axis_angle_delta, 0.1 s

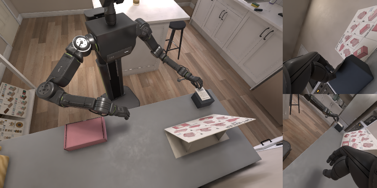R 476 -198 967, -3 -7 -100, 35 94 -7, 19, tips 13 24 105, 17 56 105, 3 55 105, -11 56 102, -23 58 92. L 586 440 900, 88 8 -47, -47 15 -87, 1, tips 13 -29 105, 18 -44 106, 3 -42 106, -10 -43 102, -23 -45 91. Base. Camera 773 -322 1689, -41 36 -84, 58 81 7

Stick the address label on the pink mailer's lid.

right position: 0.0 0.0 0.0; rotation: -0.99 0.14 0.06 0.1; gripper: 1.9; thumb: 0.0 0.0 0.0; index: 0.0 -0.1 0.1; middle: 0.0 0.0 0.1; ring: 0.0 0.0 0.0; little: 0.0 0.0 0.0
left position: 0.1 0.0 -0.1; rotation: 0.02 1.00 -0.01 0.1; gripper: 0.0; thumb: 0.2 -1.4 -0.6; index: -0.1 1.0 -0.4; middle: 0.0 0.4 -0.3; ring: 0.0 0.5 0.0; little: 0.0 0.5 0.0
